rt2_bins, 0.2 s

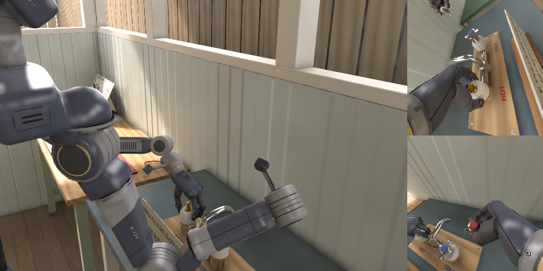R 481 -347 220, 8 71 -70, 99 -11 0, 12, tips 14 28 124, 15 64 125, 6 45 62, -10 43 55, -22 42 51. L 469 -49 84, 1 1 -100, -21 98 1, 45, tips 16 -17 124, 24 -77 125, 6 -77 125, -10 -41 57, -22 -41 51. Base. Camera -198 -841 740, 64 69 -35, 73 -68 0

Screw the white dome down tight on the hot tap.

0 128 128 128 128 128 128 254 128 128 128 128 128 128 128 128 128 128 128 128 128 128 128 128 128 128 128 129 50 175 128 128 128 128 128 128 128 128 128 128 128 128 128 127 127 128 128 128
